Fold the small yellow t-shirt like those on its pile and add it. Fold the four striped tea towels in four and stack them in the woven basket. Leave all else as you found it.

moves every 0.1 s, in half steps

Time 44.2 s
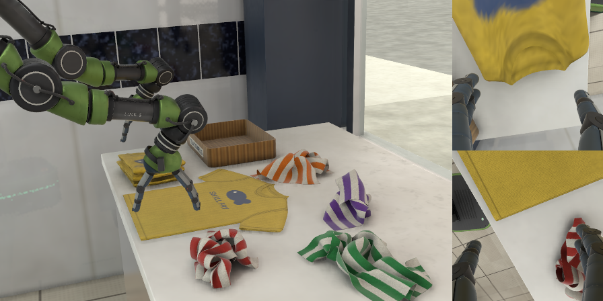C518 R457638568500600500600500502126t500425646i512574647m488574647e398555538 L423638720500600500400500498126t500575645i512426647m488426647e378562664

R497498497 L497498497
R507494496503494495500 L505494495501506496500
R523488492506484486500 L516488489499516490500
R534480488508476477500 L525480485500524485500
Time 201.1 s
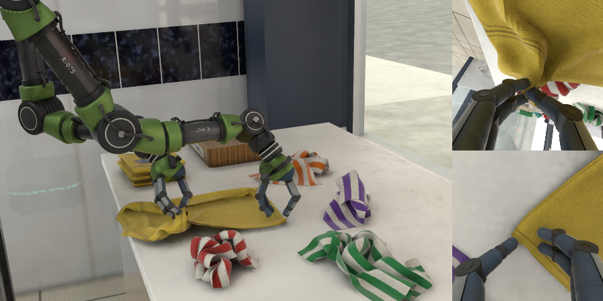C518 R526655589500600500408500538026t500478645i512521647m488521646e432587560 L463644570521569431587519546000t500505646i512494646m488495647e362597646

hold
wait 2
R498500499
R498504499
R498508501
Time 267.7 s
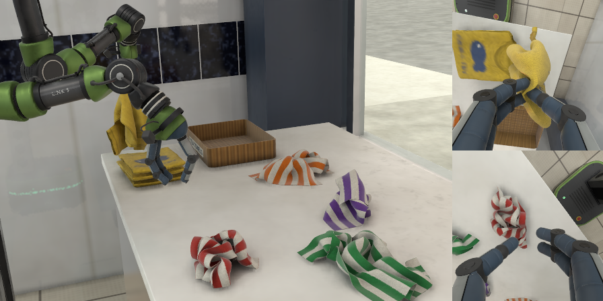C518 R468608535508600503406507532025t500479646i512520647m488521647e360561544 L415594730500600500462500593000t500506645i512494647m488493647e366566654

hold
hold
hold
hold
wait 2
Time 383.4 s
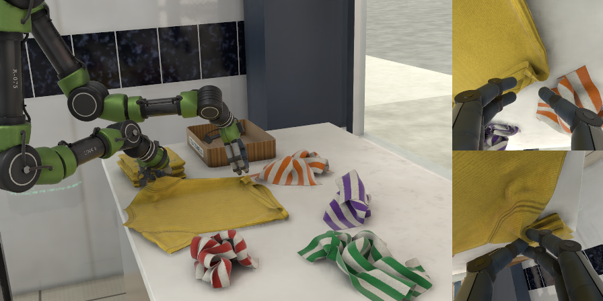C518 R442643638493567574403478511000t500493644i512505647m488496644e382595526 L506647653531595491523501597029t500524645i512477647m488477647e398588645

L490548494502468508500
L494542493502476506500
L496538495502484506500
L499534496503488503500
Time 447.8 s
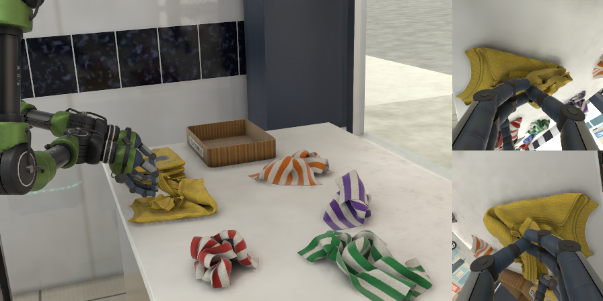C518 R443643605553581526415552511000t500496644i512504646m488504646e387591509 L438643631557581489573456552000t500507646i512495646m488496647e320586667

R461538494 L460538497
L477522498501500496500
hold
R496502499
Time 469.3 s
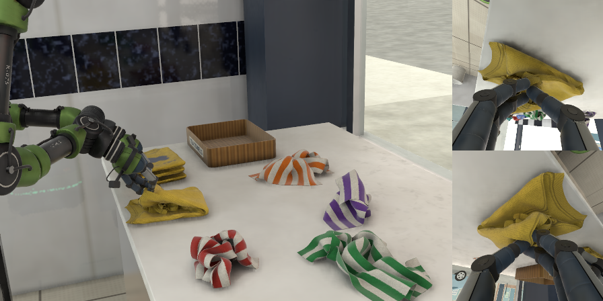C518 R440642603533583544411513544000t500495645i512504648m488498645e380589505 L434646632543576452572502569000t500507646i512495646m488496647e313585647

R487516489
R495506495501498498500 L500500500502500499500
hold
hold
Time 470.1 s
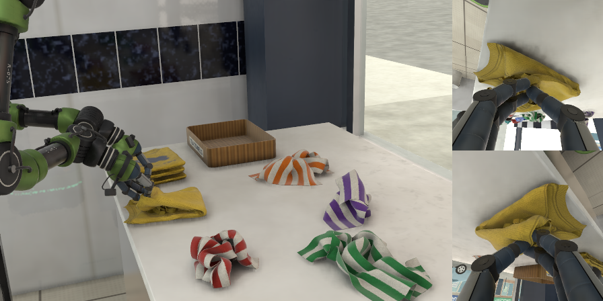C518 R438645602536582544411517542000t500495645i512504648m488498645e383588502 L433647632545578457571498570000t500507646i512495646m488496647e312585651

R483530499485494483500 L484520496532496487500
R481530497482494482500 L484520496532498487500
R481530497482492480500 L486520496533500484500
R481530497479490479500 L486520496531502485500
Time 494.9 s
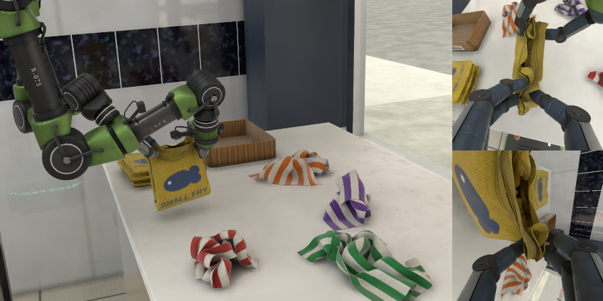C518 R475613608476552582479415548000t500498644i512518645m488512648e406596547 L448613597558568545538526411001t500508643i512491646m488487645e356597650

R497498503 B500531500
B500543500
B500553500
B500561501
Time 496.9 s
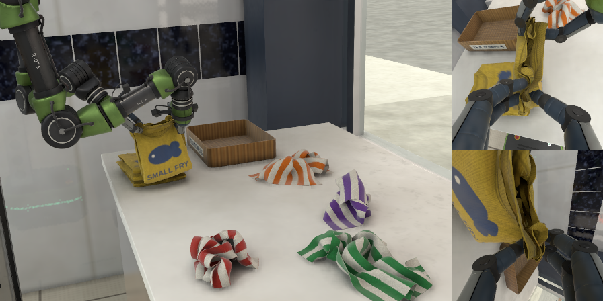C518 R457613667476553582479415549000t500498644i512518645m488512648e388596605 L430613656558568545538526411001t500508643i512491646m488487645e337597708

hold
R491500513498500499500 L493502512
R486502531493500496500 L486504531498500499500
R480504545488500495500 L481506545495500497500
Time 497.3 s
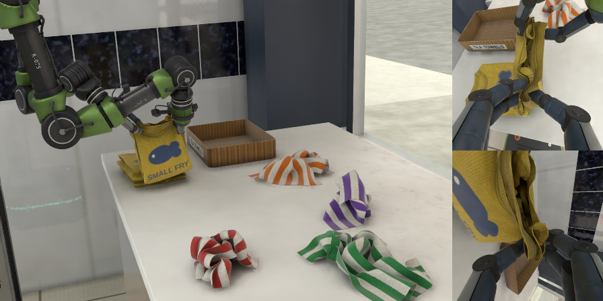C518 R456614668476553581479416549000t500498644i512518645m488512648e388596605 L429614657558568545538526411001t500508643i512491646m488487645e336597710

R479506550488500493500 L477506550
R479504550488500493500 L479506550495498497500m500505499
R479504550488498493500 L479506550495498497500
R479504550488498495500 L481508549495498497500
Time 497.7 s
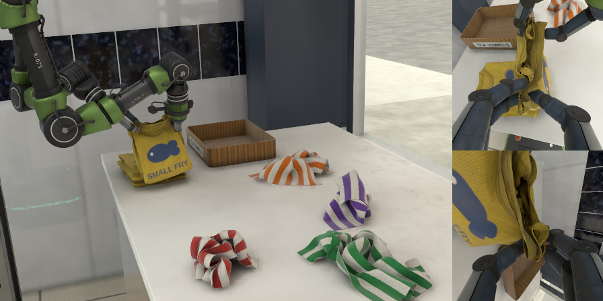C518 R453615676478560577476420555000t500498644i512518645m488512648e387596607 L426615664559569543539523411001t500508643i512491646m488488645e330596716

R479506550488498495500 L479508550495500497500
R479510550486500494500 L478512548495500497500t500495498
R478514548483500492500 L478516548495500497500
R478518546481500491500 L478520546495500497500
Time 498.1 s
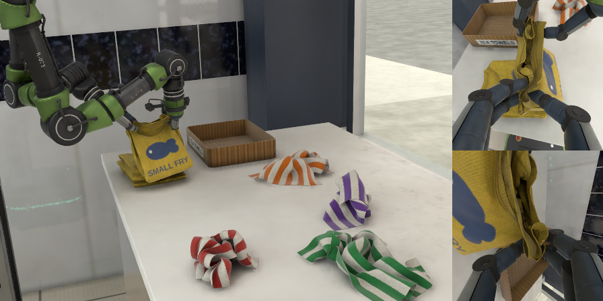C518 R450617683480566572474425561000t500498644i512518645m488512648e388595610 L423617672559569541539520410001t500508643i512491646m488488645e322594722

R478518546481500491500 L480520545
R478518546481500491500 L479520543495500497500
R478518546481500491500 L479522543
R479520543481500491500 L479522543495500497500
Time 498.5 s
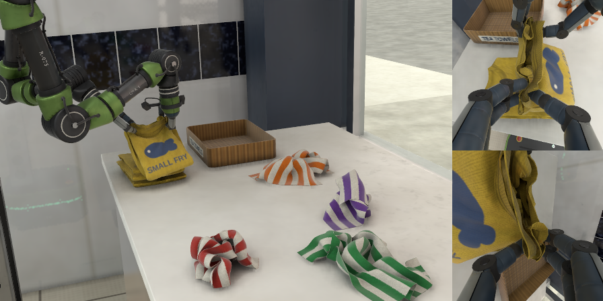C518 R447620690483574565470433568000t500498644i512518645m488512648e389595614 L420620679560570539539517410001t500508643i512491646m488488645e314591727

R479524543481500491500 L478524541495500497500
R480526541481500491500 L480526541493498496500
R480528541481500491500 L482530538493500496500
R482530538481500491500 L482532538493500496500
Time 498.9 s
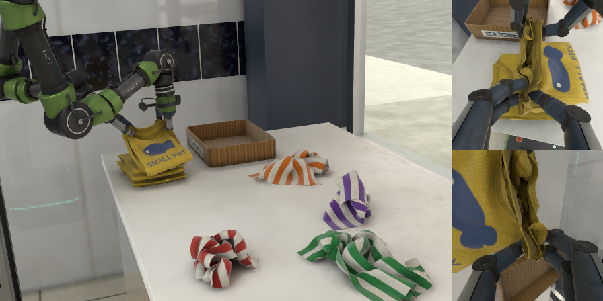C518 R444624697487581557467442575000t500498644i512517645m488512648e390594618 L418624686561570537540513409001t500508643i512491646m488488645e305587729

R482532538481500491500 L482534538493500496500
R481532536481500491500 L481534536493500496500
R483534536481500491500 L483536536493500498500
R483536534478500490500 L484538532493500498500
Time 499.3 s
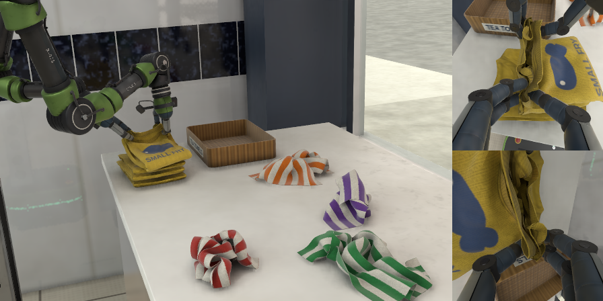C518 R442630703490587548465452580000t500498644i512517645m488512648e390592623 L415630692562570534540509409001t500508643i512491646m488488645e297584728

R484538532476500490500 L485540529495500497500
R485540529476500488500 L485542527495500497500
R487538527476500490500 L487540527495500497500
R488528518483500492500 L491530519
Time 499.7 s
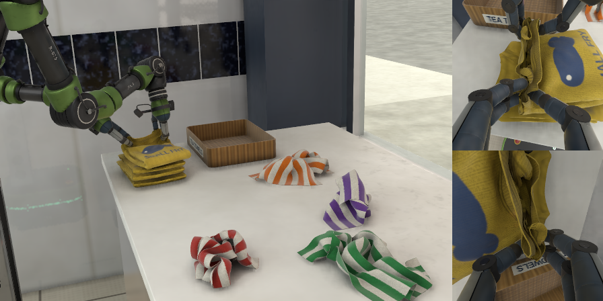C518 R440636708496593536462465586000t500498644i512517645m488511648e391590630 L413636696563571532540506408001t500508643i512491646m488488645e291581723

hold
hold
L498500499
hold
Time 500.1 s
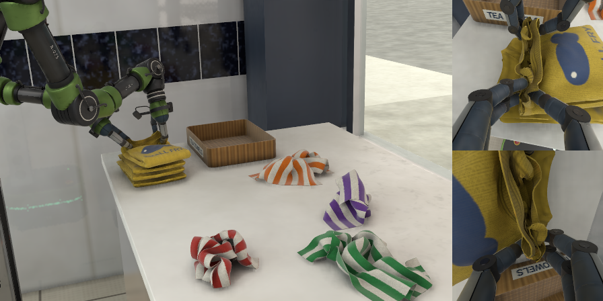C518 R439638709497595532462469587000t500498644i512517645m488511648e391590632 L413638698564571531540505408001t500508643i512491646m488488646e289581721

hold
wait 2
L499498496
R499500496 L498498494
hold
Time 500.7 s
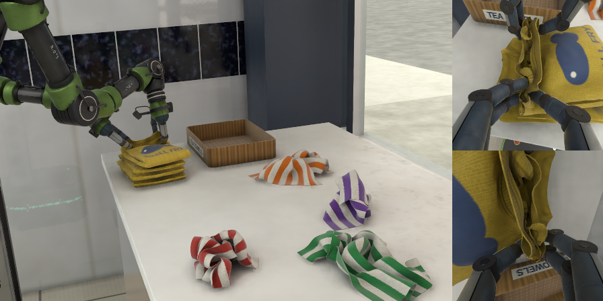C518 R439638709497595532462469587000t500498644i512517645m488511648e391590632 L413638697564571531540505408001t500508643i512491646m488488646e290581721

hold
hold
hold
R499498496500502500500 L493500506502504501500
R499496496502504499500 L491498513502510501500
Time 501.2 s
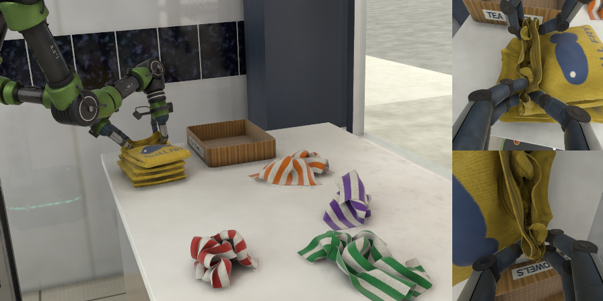C518 R439638709497595532462469587000t500498644i512517645m488511648e391590632 L413638697564571531539505408001t500508643i512491646m488488646e289581722

R498496494502506501500 L488500518505516503500
R498498494502506501500 L488500518504518501500
R498502492502506499500 L490502517504520501500
R498506492 L492504517504518501500
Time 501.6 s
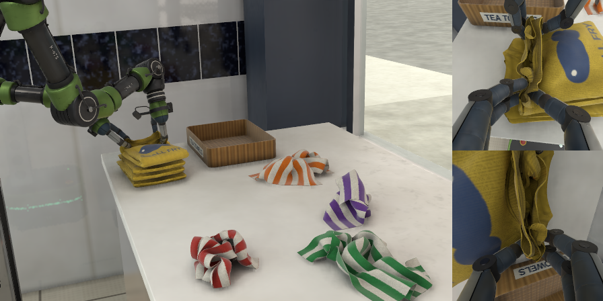C518 R439638708498594533465468588000t500498644i512517645m488511648e391590631 L411638701565571527531508405001t500508643i512491646m488488646e285579713

R498506494502504499500 L495504512502514499500
hold
hold
Lt500494498
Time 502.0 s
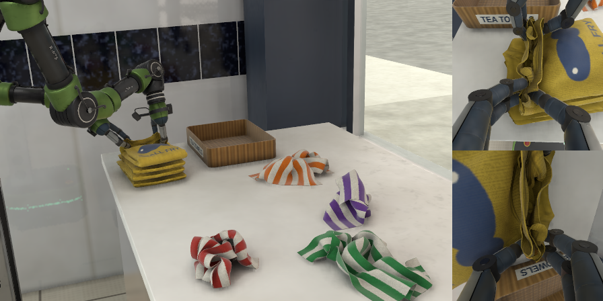C518 R439639708499594534466467588000t500498644i512517645m488511648e391590630 L411639702567570524526509404001t500508643i512491646m488488646e285579706

hold
Lm500505498
Li500507497
R496500495 L498500499
R496502493 L496502499
R493504491 L494504500
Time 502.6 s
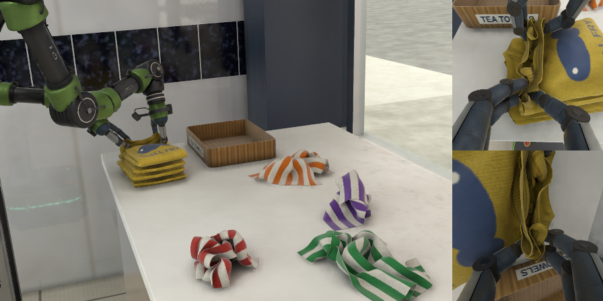C518 R439639707499594534467467588000t500498644i512517645m488511648e391590630 L410639702567570524525508404001t500508643i512491646m488488646e285579706

R493506491 L492506500
R493506491 L491504498
hold
hold
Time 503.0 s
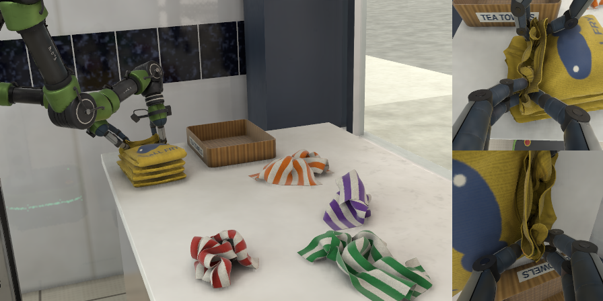C518 R438640707499594534467467588000t500498644i512517645m488512648e390591629 L409640702567570524525509404001t500508643i512491646m488488646e284579705

L498500499
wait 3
Rt500517489i500489496m500480490 Lt500496498i500505498m500504498
Rt500501497i500496499m500493495 Lt500505501i500496500m500497500
R498500499t500482501i500505501m500508498 Lt500515502i500487501m500489501
Rt500477502i500508502m500514499 Lt500518502i500484501m500487501
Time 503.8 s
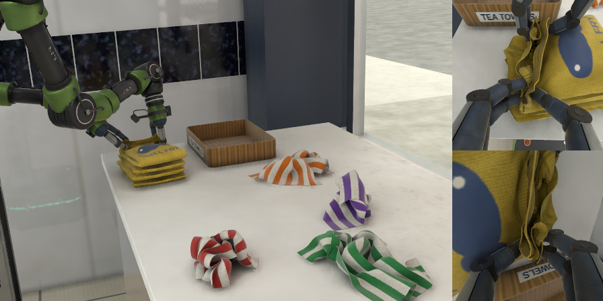C518 R438640706499594534467467588003t500494643i512518645m488512646e390591629 L409640702567570524526509404009t500513644i512487646m488485646e284578705

Rt500475502i500509502m500516500 Lt500517502i500486501m500489501
Rt500480501i500507501m500514500 Lt500508501i500492500
Rt500485500i500502500m500505500 Lt500502500i500497500
Rm500500501
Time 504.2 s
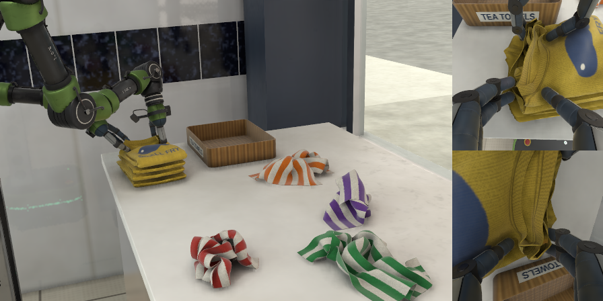C518 R438640707499594534466467588038t500472644i512527646m488528646e390591629 L409640703567570524526509404036t500527646i512474647m488475647e284578705

Rt500500501i500498500m500497500
Rt500509499i500494499m500494499
Rt500515497i500490497m500490497
Rt500515496i500489497m500489497
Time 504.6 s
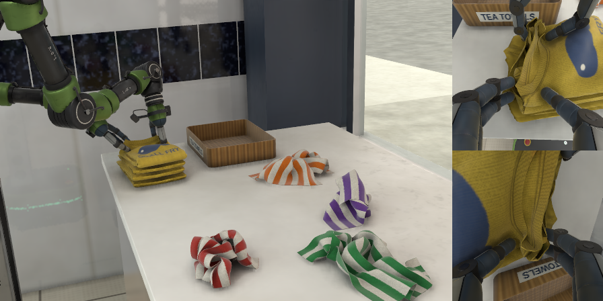C518 R438640706499594534467468589027t500478643i512522646m488522646e390591629 L409640702567570524525509404035t500527645i512474647m488474647e284578705

Rt500508498i500493498m500493498
Rt500502501i500498500m500498500
Rt500498502i500500501m500501501 L498500499
R500498500t500496503i500501502m500502502 L498500499501500502500
hold
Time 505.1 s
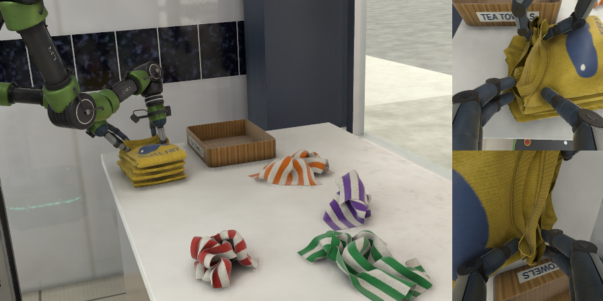C518 R438640707499594534467468588016t500484643i512517645m488517645e390591629 L409640702567570524525509404035t500527645i512474647m488474647e284578705

Ri500501501m500501501
hold
R498500499
R498500499498498501500t500498501
hold
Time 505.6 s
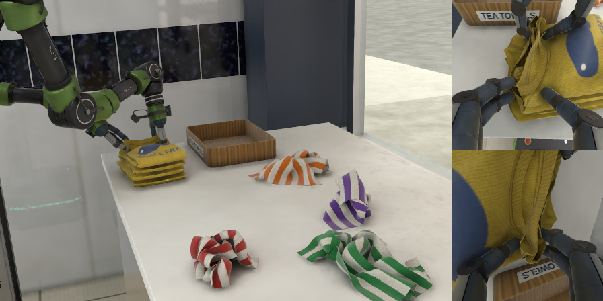C518 R438640707498594534466468588019t500482644i512518646m488518646e390591629 L409640703566571524525509404035t500527645i512474647m488474647e284579705

hold
R499498498500500500500
R498498501 L498498501
R495498505500500500500 L497498503500498500500
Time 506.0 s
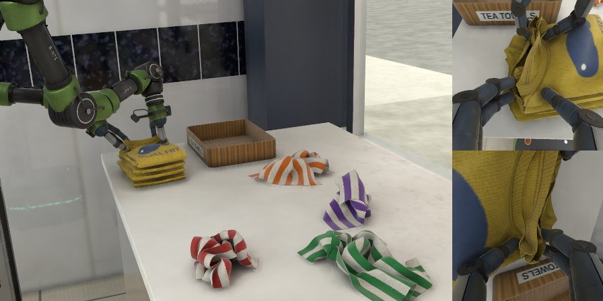C518 R438640707498594533466468589020t500481645i512518646m488518646e390591630 L409640703566571524525509404035t500527645i512474647m488474647e284579705

R494498510 L496498507500496500500
R493498512 L494498508500494500500
R493498512498498499500 L494498510500494500500
R491498513 L494498510500494500500
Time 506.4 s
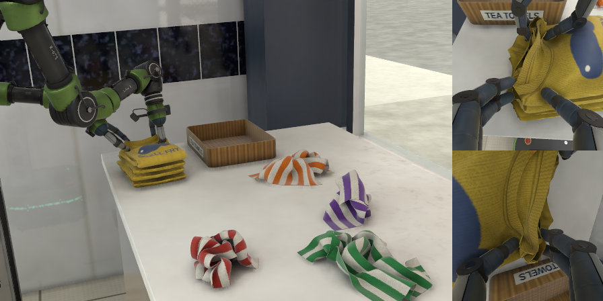C518 R437640709498595532466469589020t500481645i512518646m488518646e390590631 L408640704566571526528509404035t500527645i512474647m488474647e283578704

R491498513498498499500m500501501 L494498510502494499500
R491498513498498499500 L494498508502494499500
R492498515 L493498510502494499500
R491498519498498499500 L491498513500494500500
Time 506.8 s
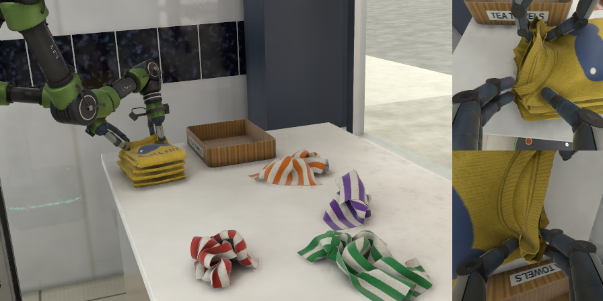C518 R436640711498595531464471589021t500480645i512518646m488520647e391589633 L408640706565571528531509405035t500527645i512474647m488474647e283578703

R490498524498498499500 L490498515500494500500
R487498527496498499500 L489498520502492501500
R485498529496498499500 L490498522504492501500
R484498532495498497500 L488498524504492501500
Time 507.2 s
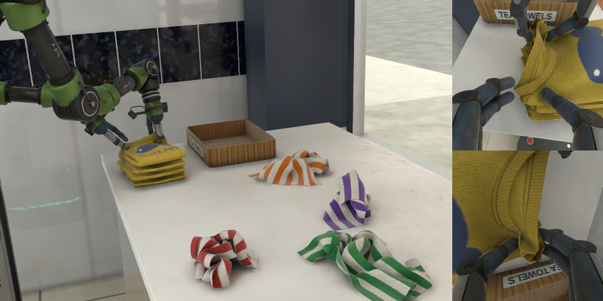C518 R434640716499596529463473589021t500480645i512518646m488520647e391588637 L406640709563571531535510407035t500527645i512474647m488474647e282577700

R483498534 L488500524504492501500
R483498534497498497500 L488500524502492501500t500500501
R483498534498498499500 L488500522502492501500
R482498532496498499500 L488498524502492501500
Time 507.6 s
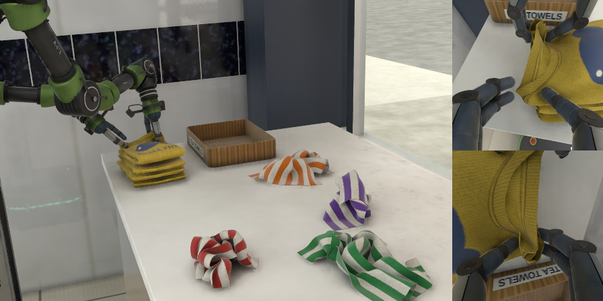C518 R432640721500596527462475589021t500480645i512518646m488520647e391585642 L404640713562571535539512408036t500527646i512474647m488474647e281576696

R485498533496498499500 L486498523504492501500
R484500532496498499500 L486498525504492501500
R485488533502498499500 L486488525507492502500t500499499
R482470532514498504500 L489470526510492506500
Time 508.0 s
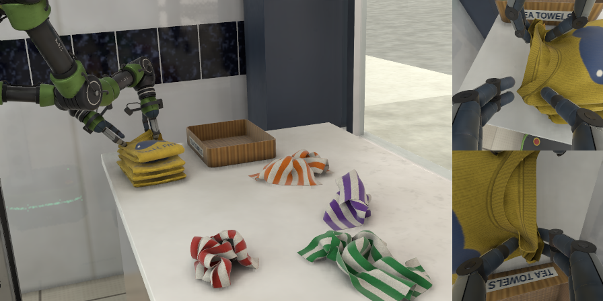C518 R429639726500597525461477589021t500480645i512518646m488520647e391582647 L402639718559570539542514410035t500527646i512474647m488474647e281575691

R485450533524498510500 L489452526514492506500
R484440532529500513500 L489440526517492508500
R489446526527500513500 L490444522514494506500
R492462515t500496500i500505501m500503500 L492462515
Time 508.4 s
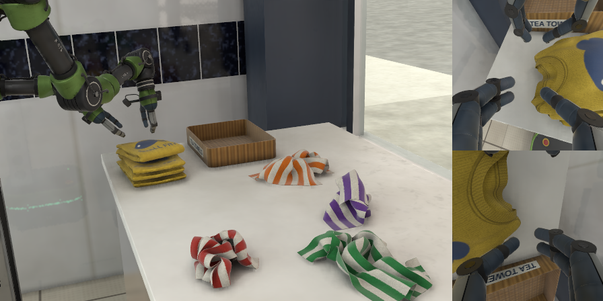C518 R427631732494592538463462585021t500480645i512518646m488520647e392583646 L401631722555569547545523413034t500526645i512474647m488474647e279574692

Rt500493500i500508501m500506500 L495480505505498503500
R496492501504500501500
R498498499
hold
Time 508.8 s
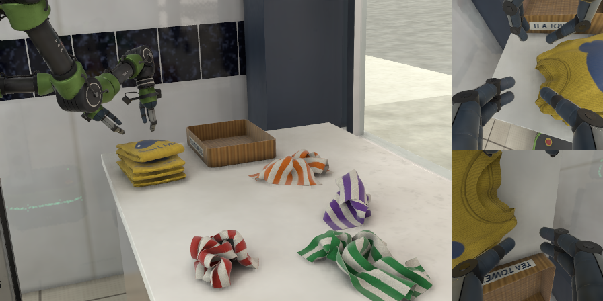C518 R427629733493591541463460584034t500473645i512525647m488525647e392583645 L400629723554569548545524414034t500526645i512474647m488474647e279573692

hold
hold
hold
hold
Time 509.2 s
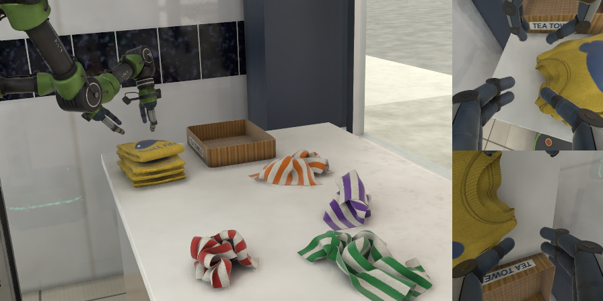C518 R427629733493591541463460584035t500473645i512525647m488525647e392583645 L401629723554569548545524414034t500526645i512474647m488474647e279573692

L498500499
hold
hold
hold
hold
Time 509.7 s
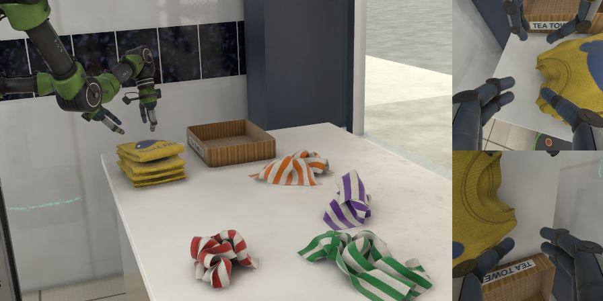C518 R427629733493591541463460584035t500473645i512525647m488525647e392583645 L400629723554569548545524414034t500526645i512474647m488474647e279573691

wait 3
R506490477513500503500t500493500i500507500m500507500
R514482454524500506500i500508500m500508500
R521474434536502509500
R522472425538502510500t500497500
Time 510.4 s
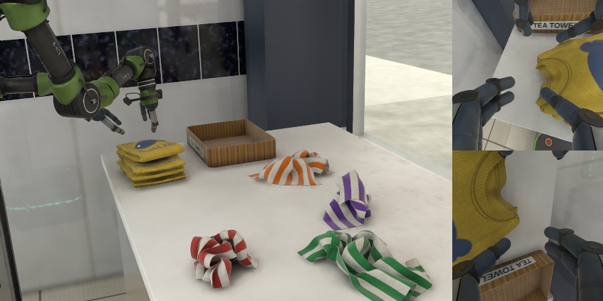C518 R428628728491587549464451580048t500467645i512532647m488532647e391587638 L400630723554569548545524414034t500526645i512474647m488474647e279573692

R525476420530496510500
R526484416519490509500
R532494414508482508500
R533500412502478508500
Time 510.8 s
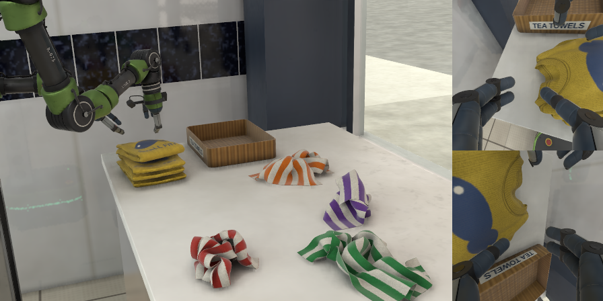C518 R432624716485579560464439571050t500466645i512533647m488533647e389592625 L400629722554569548545524414034t500526645i512474647m488474647e279573691

R536504409498476509500
R536504407496476509500
R536506407494476508500
R536506407494476508500
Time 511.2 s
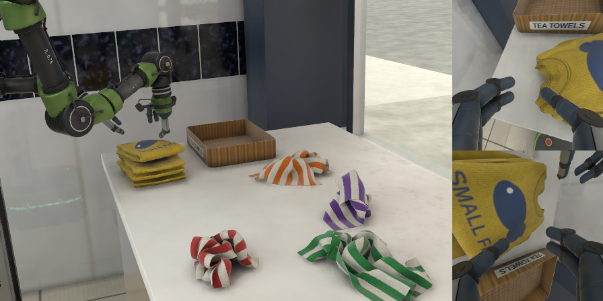C518 R438625702473578556458438567050t500466645i512533647m488533647e390593620 L400629723554569548545524414034t500526645i512474647m488474647e279573691

R536506409494476508500
R534504414494476508500
R523504435
hold
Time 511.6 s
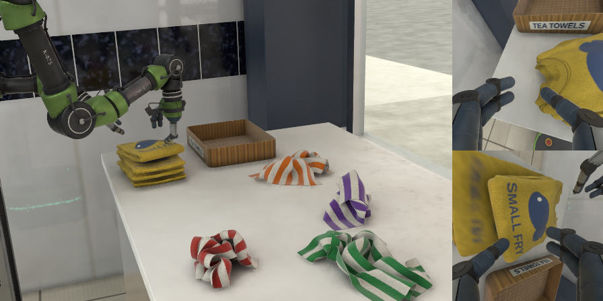C518 R443626688464579550453438563050t500466645i512533647m488533647e392593617 L400629722554569548545524414034t500526645i512474647m488474647e279573691

R504500484
R500498494500498500500
R499498498
hold
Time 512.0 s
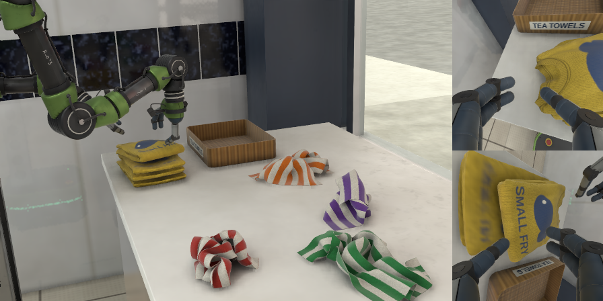C518 R444626686462579549452438562050t500466645i512533647m488533647e392593616 L400629723554569548545524414034t500526645i512474647m488474647e279573691

R499502498
R499518498
R501536498
R501552496
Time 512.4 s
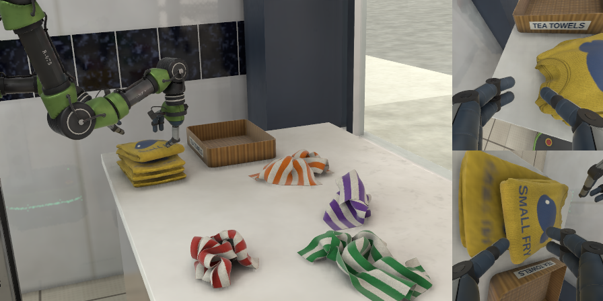C518 R444629686462578549452438562050t500466645i512533647m488533647e392594616 L400629722554569548545524414034t500526645i512474647m488474647e279573691

R503554495
R501542496
hold
hold
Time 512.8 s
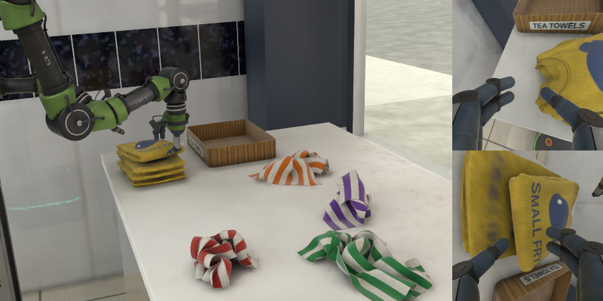C518 R444636686462578549452438562050t500466645i512533647m488533647e391594615 L400629722554569548545524414034t500526645i512474647m488474647e279573691

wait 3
R498500499
R498504499
R500506500
R500508500
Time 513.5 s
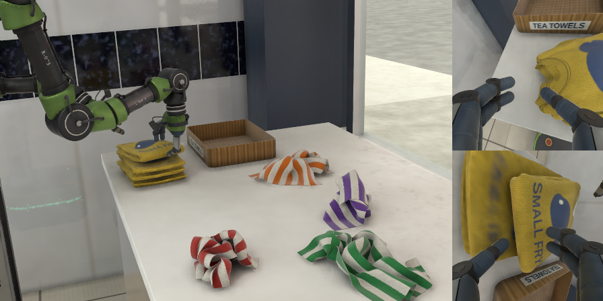C518 R444636686462579549452438562050t500466645i512533647m488533647e391594615 L400629723554569548545524414034t500526645i512474647m488474647e279573691

R500508500498500499500
R499508498
R498506499
R498508499
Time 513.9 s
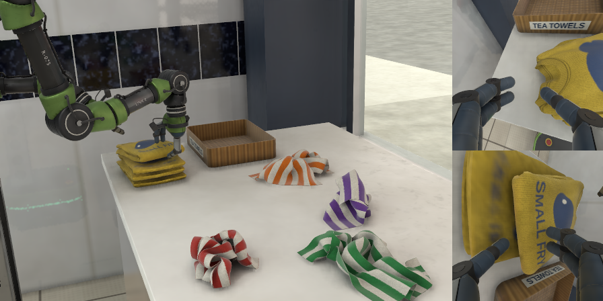C518 R444638686463579548452439563050t500466645i512533647m488533647e391594615 L400629723554569548545524414034t500526645i512474647m488474647e279573691

R498508499
R499508498
R499508498
R499508498
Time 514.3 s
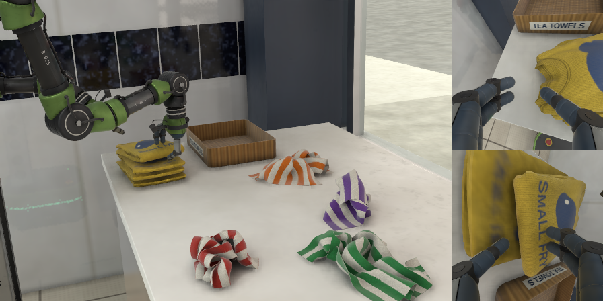C518 R444639686463579548452439563050t500466645i512533647m488533647e391594615 L400629722554569548545524414034t500526645i512474647m488474647e279573691

R499508498
R498510499
R499498498
Rt500497501
